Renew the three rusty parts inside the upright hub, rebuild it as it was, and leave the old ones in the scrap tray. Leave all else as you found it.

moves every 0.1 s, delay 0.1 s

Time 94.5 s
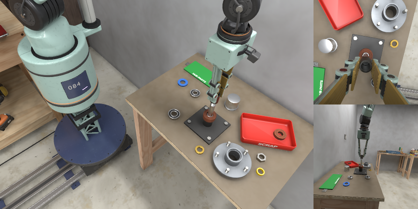C552 R549647383501600500428500431029e474477416

R487479515
R478495525
R470508534
R468518537
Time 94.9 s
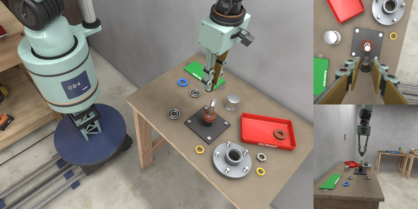C552 R540644393501600499428500431029e467471423

R468522536
R470527534
R471530532
R472533531
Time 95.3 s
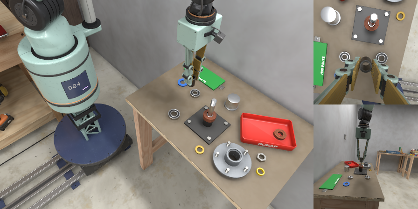C552 R527656409501600499428500431029e468470429

R475535528
R479539523
R484542517
R492544509
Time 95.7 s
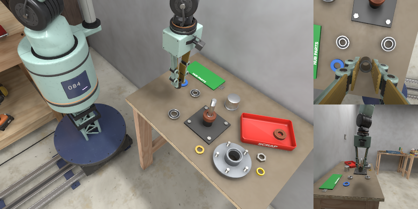C552 R518673419501600499428500431029e479477430

R498542503
R500534500
R500524500
R499513500
